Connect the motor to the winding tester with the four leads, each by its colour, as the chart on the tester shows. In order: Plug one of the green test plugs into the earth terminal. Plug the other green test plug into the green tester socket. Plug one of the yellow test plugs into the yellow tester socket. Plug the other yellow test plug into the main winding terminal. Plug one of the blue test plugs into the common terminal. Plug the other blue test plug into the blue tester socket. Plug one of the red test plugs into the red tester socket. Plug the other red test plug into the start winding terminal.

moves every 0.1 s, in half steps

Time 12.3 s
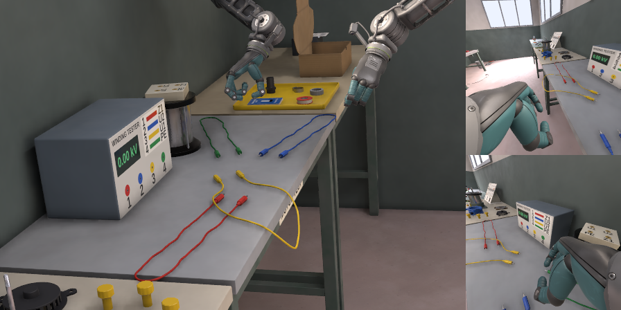C518 R497622744512588453403500476012t517528607i518566607m506544575r490540566e475546846 L556622709453588511523500597012t517472606i517434608m506457575r490460566e654524714

B523505431
B525507426
B527509422
B529511418
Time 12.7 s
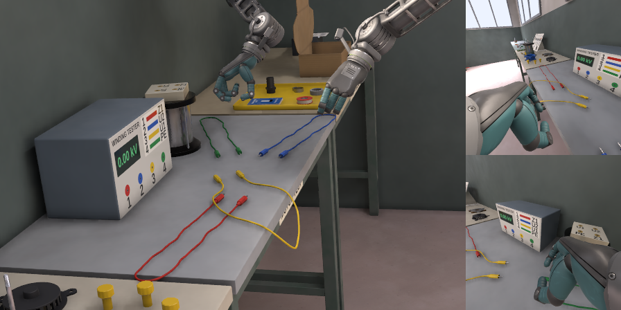C518 R490622742502588452400500497012t517528607i518566607m506544575r490540566e488546847 L540622697456588520542500591012t517472606i517434608m506457575r490460566e637524682

B530513415
B530515413
B530517411
B529520409
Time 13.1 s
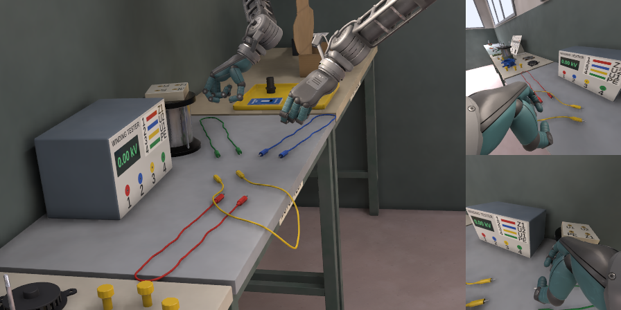C518 R482622741490588453402500521012t517528607i518566607m506544575r490540566e505546843 L519622684463588530563500578012t517472606i517434608m506457575r490460566e611524647

B528522408
B527524408
B526525409
B523527410
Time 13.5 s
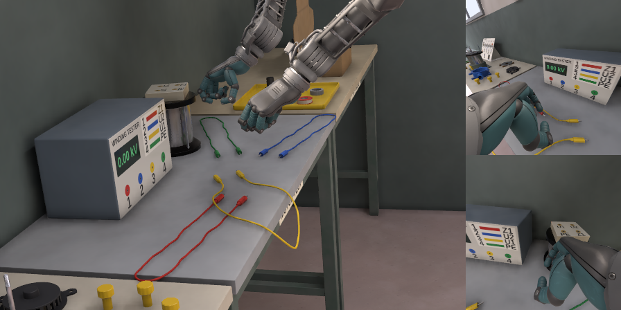C518 R477622740478588457411500545012t517528607i518566607m506544575r490540566e525546833 L499622675472588539581500559012t517472606i517434608m506457575r490460566e577524616

B521527412
B518527415
B516527418
B513526421
